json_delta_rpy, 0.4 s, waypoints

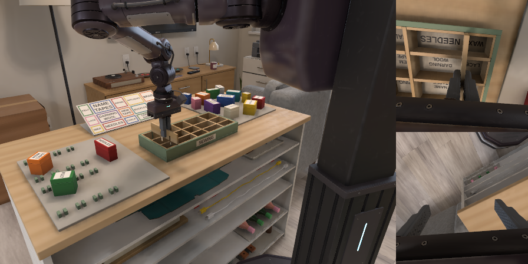R 393 -379 168, 0 0 -100, 0 100 0, 110. L 380 329 67, 1 1 -100, -42 91 0, 5. Base. Camera -489 490 467, 87 -28 -41, -31 -95 0

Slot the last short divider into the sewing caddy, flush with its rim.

{"right": {"position": {"x": 0.1, "y": 0.1, "z": 0.0}}, "left": {"position": {"x": -0.8, "y": 1.2, "z": -1.5}, "rotation": {"roll": -0.7, "pitch": 0.2, "yaw": 0.0}, "grip": 0.00}, "base": {"forward": -0.1, "left": 0.0, "turn_left": 0.0}}
